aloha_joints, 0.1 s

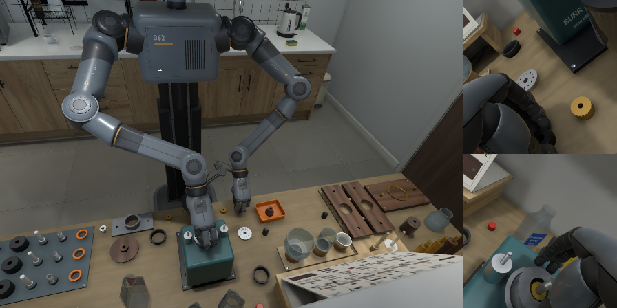R joints 56 30 -83 87 23 -62 88, 612 13 186, 1 3 -100, 100 2 1, 69, tips 17 4 124, 27 89 125, 6 89 125, -13 42 60. L joints 36 54 -102 98 -16 -50 119, 423 178 18, 1 0 -100, -100 -2 -1, 20, tips 17 -26 124, 25 -62 125, 6 -63 125, -13 -40 66. Torso joints 812. Base. Camera 1033 -77 915, -70 23 -68, 24 97 8
[0.622, 0.950, -1.782, 1.707, -0.277, -0.869, 2.080, 0.21, 0.017, -0.026, 0.124, 0.025, -0.062, 0.125, 0.006, -0.063, 0.125, -0.013, -0.040, 0.066, 0.986, 0.528, -1.441, 1.512, 0.402, -1.075, 1.528, 0.72, 0.017, 0.004, 0.124, 0.027, 0.089, 0.125, 0.006, 0.089, 0.125, -0.013, 0.042, 0.060, 0.812, 0.000, 0.000, 0.000]

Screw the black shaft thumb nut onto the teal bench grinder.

[0.621, 0.950, -1.782, 1.706, -0.278, -0.869, 2.080, 0.04, 0.018, -0.036, 0.122, 0.025, -0.060, 0.124, 0.006, -0.058, 0.123, -0.013, -0.040, 0.065, 0.995, 0.541, -1.427, 1.541, 0.415, -1.096, 1.519, 0.77, 0.017, 0.001, 0.124, 0.028, 0.092, 0.125, 0.006, 0.093, 0.125, -0.013, 0.040, 0.065, 0.812, 0.000, 0.000, -0.001]
